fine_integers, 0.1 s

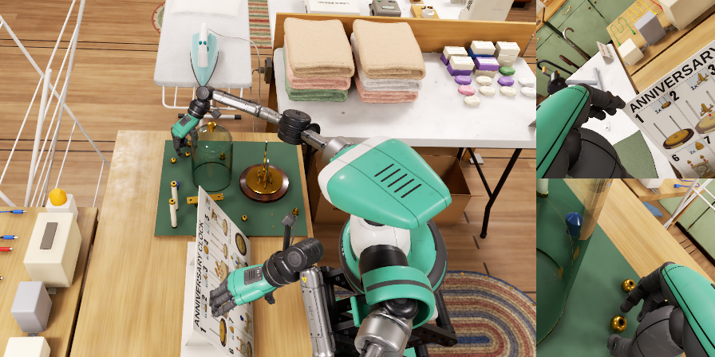R 613 -519 29, -9 15 -99, 86 51 0, 16, tips 15 25 125, 15 69 125, 6 43 74, -10 40 66, -21 39 60. L 436 239 339, 0 0 -100, -100 0 0, 96, tips 15 12 123, 21 -106 124, 4 -106 125, -13 -107 122, -28 -104 102. Base. Camera 482 803 1336, -8 -67 -73, -100 4 7
61272,-51889,2932,-14844,-25955,-1302,1598,1458,2520,12456,1534,6900,12518,609,4335,7381,-1019,4018,6592,-2148,3890,5963,43576,23947,33923,-22224,22203,-48,9600,1504,1202,12308,2109,-10567,12423,400,-10621,12530,-1253,-10690,12154,-2813,-10437,10222,0,0,0

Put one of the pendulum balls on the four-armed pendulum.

61237,-51886,2450,-14851,-25961,-1317,1616,1470,2591,12458,1520,6810,12510,569,4355,7330,-1024,4010,6582,-2072,3902,5908,43555,23968,33918,-22216,22196,-48,9600,1504,1202,12308,2109,-10567,12423,400,-10621,12530,-1253,-10690,12154,-2813,-10437,10222,-17,-4,-1
